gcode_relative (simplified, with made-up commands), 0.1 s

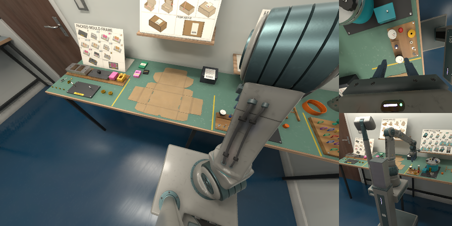R 447 -92 141, 1 0 -100, -98 17 -1, 49. Base. Camera -10 168 635, 51 14 -85, 26 -97 0

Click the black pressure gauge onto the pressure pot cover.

G91 G1 X-2.0 Y10.8 Z-14.7 A0.2 B-0.1 C2.7 S49.1
